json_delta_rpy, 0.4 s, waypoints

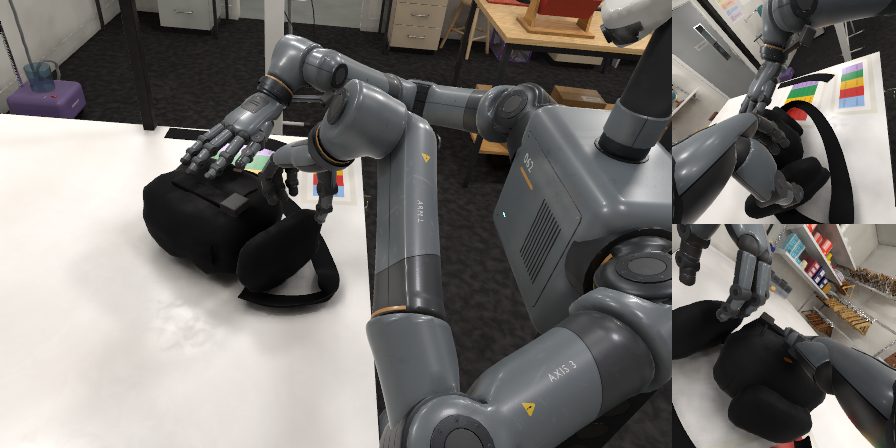R 581 -146 108, 16 20 -97, 61 75 26, 27, tips 58 103 74, 33 140 100, 6 153 101, -22 144 97. L 470 -26 146, 1 0 -100, -71 70 -1, 56, tips 16 -10 124, 27 -83 125, 6 -83 125, -16 -83 121. Camera 457 556 598, -5 -76 -65, -100 -1 9

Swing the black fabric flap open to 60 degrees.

{"right": {"position": {"x": 0.0, "y": -0.4, "z": -29.2}, "rotation": {"roll": 0.0, "pitch": -0.1, "yaw": 0.0}, "grip": 0.30, "thumb": {"thumb_x": 0.6, "thumb_y": 0.7, "thumb_z": 0.2}, "index": {"index_x": 0.7, "index_y": 2.6, "index_z": -3.4}, "middle": {"middle_x": 0.0, "middle_y": 0.8, "middle_z": -0.6}, "ring": {"ring_x": 0.3, "ring_y": -0.7, "ring_z": 0.7}}, "left": {"position": {"x": 0.8, "y": -0.4, "z": -45.5}, "rotation": {"roll": 0.1, "pitch": 0.1, "yaw": 0.1}, "thumb": {"thumb_x": 0.8, "thumb_y": -0.6, "thumb_z": 0.0}, "index": {"index_x": -0.2, "index_y": -0.2, "index_z": 0.0}, "middle": {"middle_x": 0.0, "middle_y": -0.5, "middle_z": -0.1}, "ring": {"ring_x": -0.4, "ring_y": 0.2, "ring_z": 0.0}}}
